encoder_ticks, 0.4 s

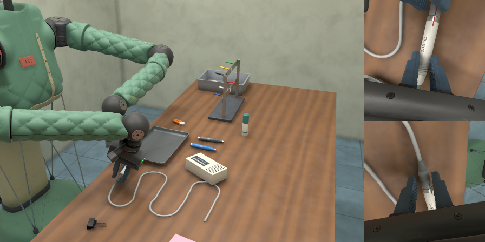R joints 90 46 -100 90 -80 96 -56, 791 -304 838, -34 -6 -94, -93 -16 34, 24. L joints 81 13 -93 97 58 -68 6, 769 -226 831, 37 -28 -88, -93 -16 -34, 17. Torso joints 595. Camera 1409 -1086 1530, -39 80 -45, 90 44 -1
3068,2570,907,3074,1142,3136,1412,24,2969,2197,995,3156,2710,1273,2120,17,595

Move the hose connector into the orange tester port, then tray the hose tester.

3061,2573,906,3079,1136,3129,1414,24,2969,2197,995,3156,2710,1274,2120,0,595
